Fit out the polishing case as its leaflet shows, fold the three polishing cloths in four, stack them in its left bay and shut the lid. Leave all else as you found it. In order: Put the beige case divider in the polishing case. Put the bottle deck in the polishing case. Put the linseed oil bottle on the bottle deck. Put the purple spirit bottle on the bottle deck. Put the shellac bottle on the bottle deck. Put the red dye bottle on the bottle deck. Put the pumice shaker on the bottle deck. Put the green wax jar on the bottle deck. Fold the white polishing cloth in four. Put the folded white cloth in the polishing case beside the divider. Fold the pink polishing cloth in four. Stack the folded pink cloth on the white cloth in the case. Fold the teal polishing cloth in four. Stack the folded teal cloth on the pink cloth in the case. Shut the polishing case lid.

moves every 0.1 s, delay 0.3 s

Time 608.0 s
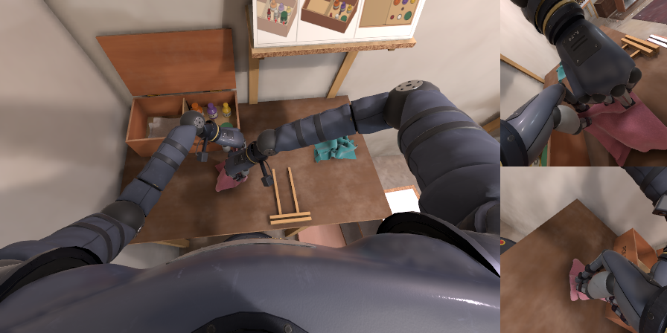C566 R492672318505600501401505490000t513536625i523547624m506549626r490543556l478542551e580579319 L489672341506600501401506489001t515466625i524452625m507449625r490457556l478458551e429620271 E494566

R514509501500500499500 L514508501501500498500
R514509501500500498500 L514509501
R514509501 L514509501500500498500
R513509500501500498500 L513509501
R513509500 L513509500501500499500
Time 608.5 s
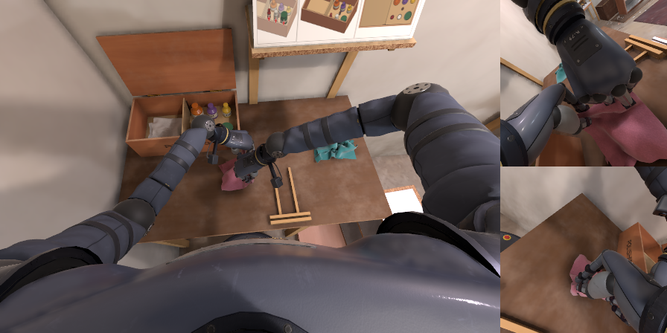C566 R500677318508600501401508490000t513536625i523547624m506549626r490543556l478542551e583580317 L497676341509600501401509489001t515466625i524452625m507449625r490457556l478458551e435620272 E494566

R511508500500500499500 L512508500501500499500
R510507500500500499500 L510506500
R507505500500500499500 L507505500500500499500
R505504500500500499500 L505504500
R503502500
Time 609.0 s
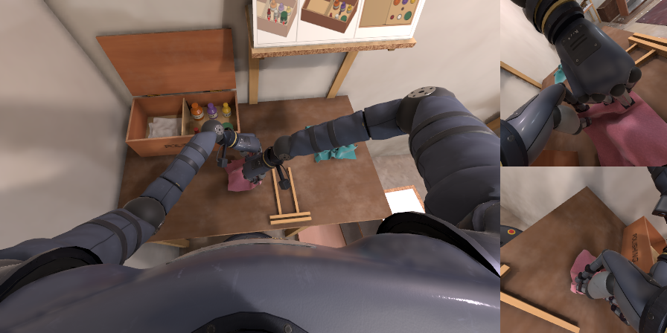C566 R506681318510599501401510490000t513536625i523547624m506549626r490543556l478542551e586580316 L504681342511599501401512489001t515466625i524452625m507449625r490457556l478458551e440620273 E494566

L501500501
hold
hold
hold
hold
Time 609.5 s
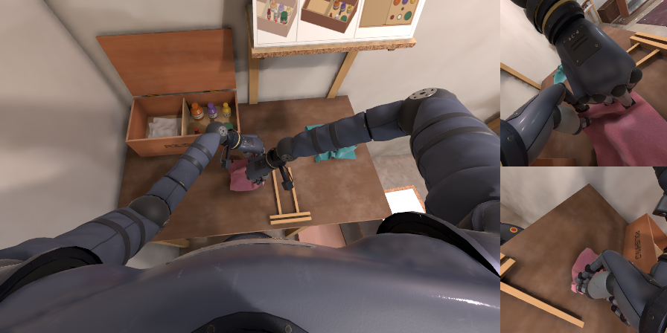C566 R508683318511599501401511490000t513536625i523547624m506549626r490543556l478542551e587581316 L506682342512599501401512489001t515466625i524452625m507449625r490457556l478458551e441620274 E494566

R501503499500500499500 L500503500500500499500
R501507499 L501507501500500498500
R502509498500500499500 L502509502
R502508498500500498500 L502509502500500499500
R502508498e495502501 L502509502501500498500
R501508498500500499500 L501508502
L500504501500500499500
